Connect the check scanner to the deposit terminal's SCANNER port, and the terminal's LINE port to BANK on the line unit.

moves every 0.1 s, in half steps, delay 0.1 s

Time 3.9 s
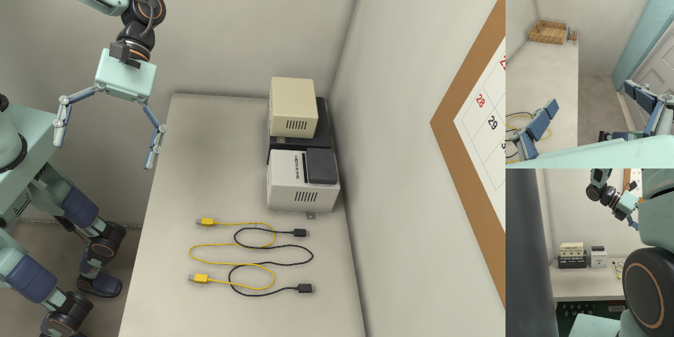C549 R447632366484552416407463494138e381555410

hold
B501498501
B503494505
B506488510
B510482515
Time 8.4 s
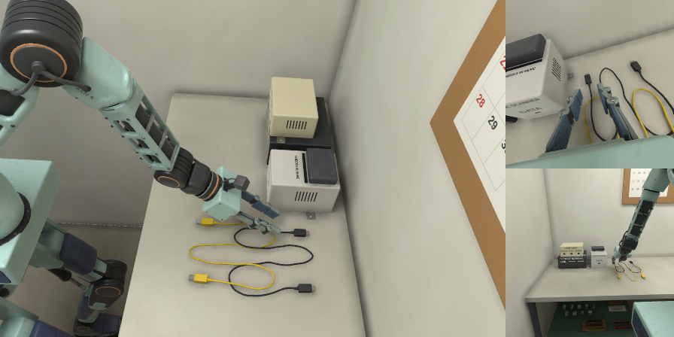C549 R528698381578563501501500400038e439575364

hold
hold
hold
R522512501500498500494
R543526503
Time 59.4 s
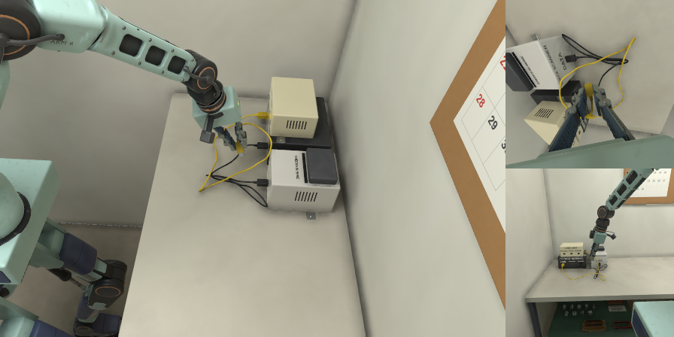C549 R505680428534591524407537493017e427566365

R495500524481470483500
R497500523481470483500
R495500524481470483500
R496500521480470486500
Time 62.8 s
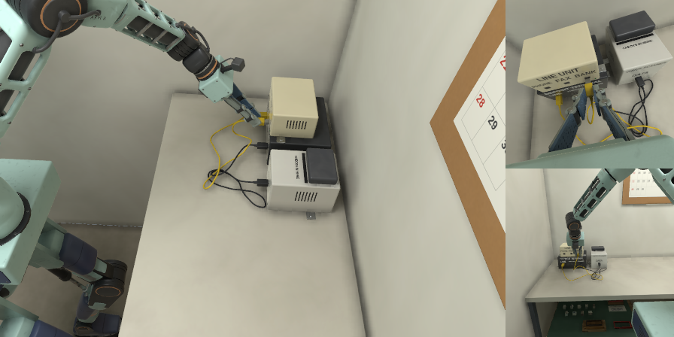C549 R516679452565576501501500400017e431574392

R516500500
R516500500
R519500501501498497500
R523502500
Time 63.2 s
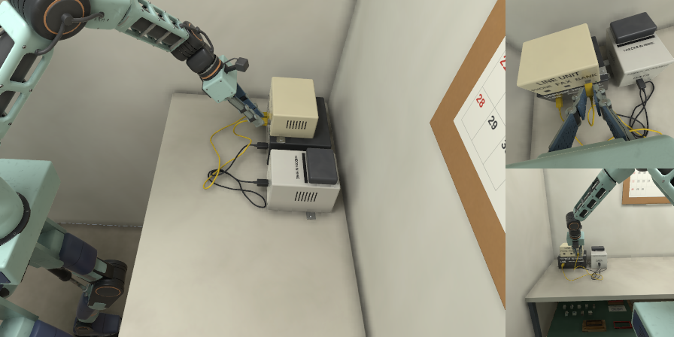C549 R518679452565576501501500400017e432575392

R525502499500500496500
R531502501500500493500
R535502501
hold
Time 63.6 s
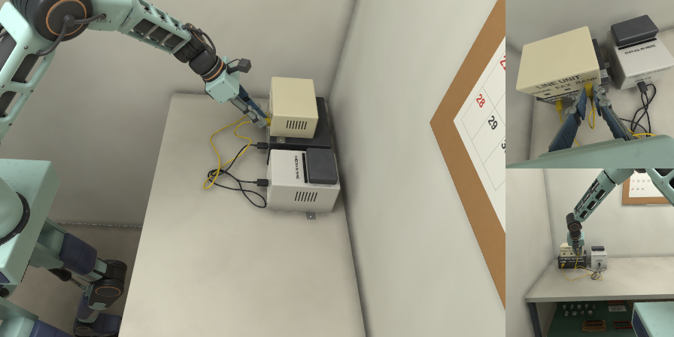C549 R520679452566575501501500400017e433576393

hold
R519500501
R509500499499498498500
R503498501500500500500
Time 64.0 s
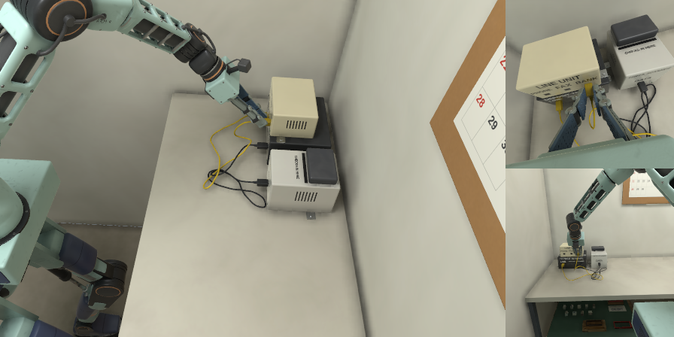C549 R520679452566575501501500400017e433576393

R497498499501500502500
R496498500
hold
hold
R496500500500500500527
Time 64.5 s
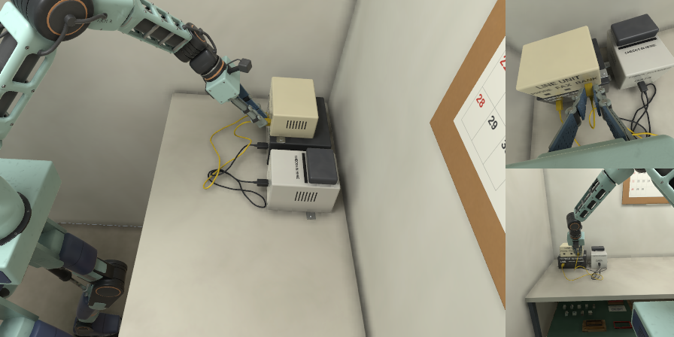C549 R520679452566575501501500400017e433576392

hold
hold
R500498500
hold
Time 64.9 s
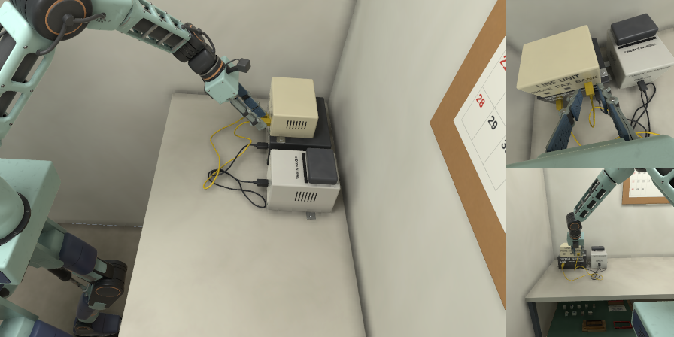C549 R519679452566575501501501400043e432575392

hold
R491490501
R477474500
R460456498
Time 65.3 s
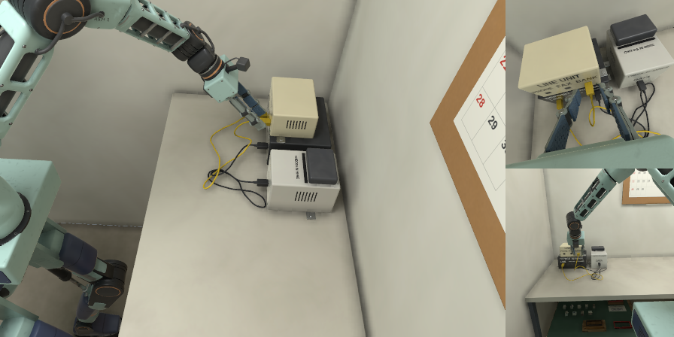C549 R518677452566575501501501400044e432575392

R444446495
R431444491
R424446488498500501500
R423452486
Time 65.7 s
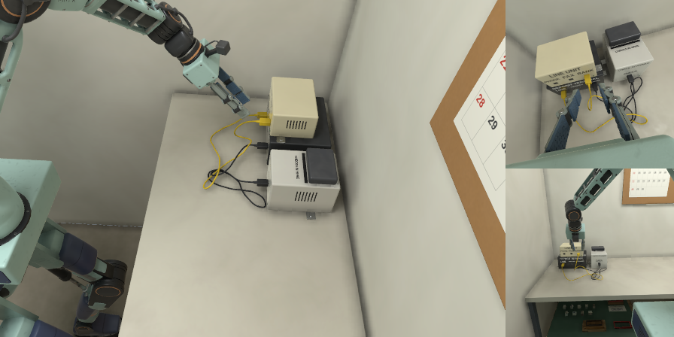C549 R505666450566575501501501400044e422567387

R421454483
R426460483
R439470486
R456480491
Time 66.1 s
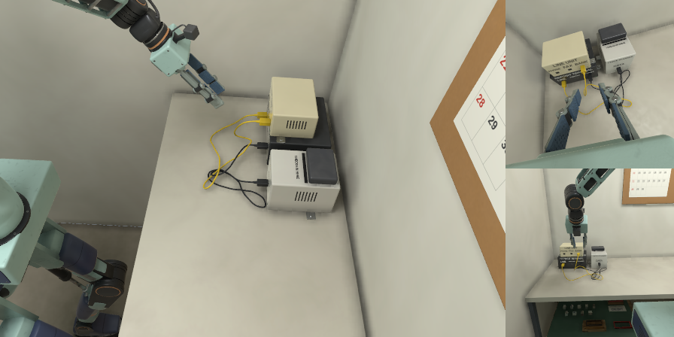C549 R488656447566575501501501400044e407559381

R471488494
R486494496
R496498500
hold
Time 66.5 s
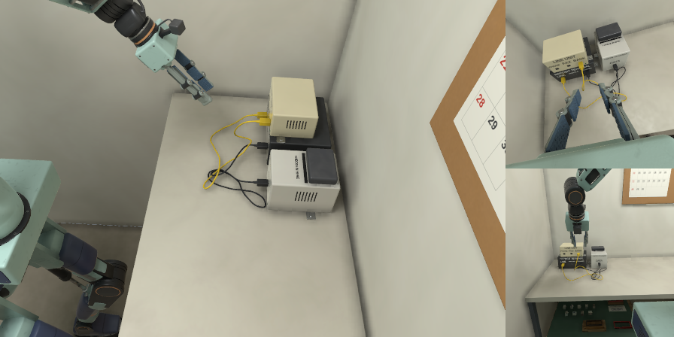C549 R483654446565576501501500400044e401557378

hold
hold
hold
hold
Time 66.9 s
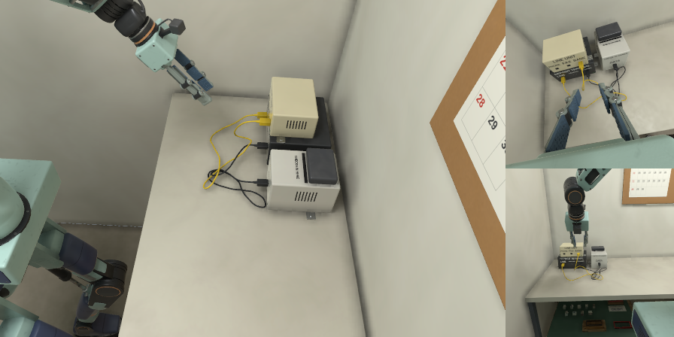C549 R483654446565576501501500400044e401557378

hold
hold
hold
hold
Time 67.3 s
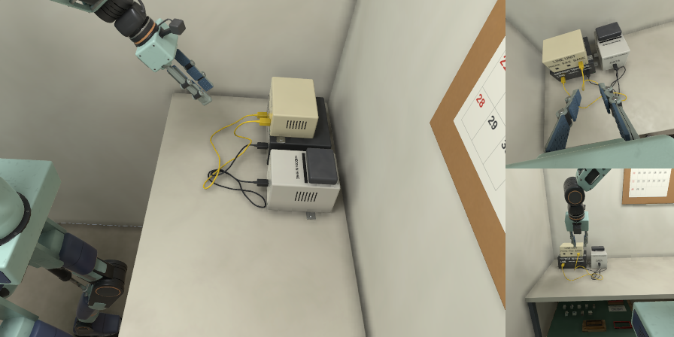C549 R483654446565576501501500400044e401557378

done
